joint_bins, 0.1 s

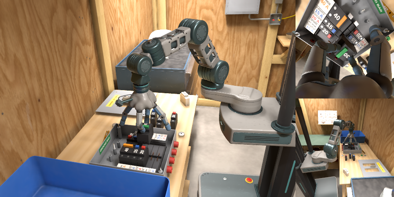R joints 21 -69 28 82 -1 71 146, 504 268 146, -1 0 -100, -11 -99 0, 38, tips 0 -29 156, 97 0 156, 0 28 157, -97 0 156. Torso joints 564. Base. Camera 331 1069 704, 17 -87 -47, -99 -16 -6

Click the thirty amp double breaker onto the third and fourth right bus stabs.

129 127 132 132 128 120 128 37 128 128 128 128 128 128 128 128 128 128 128 128 128 128 128 128
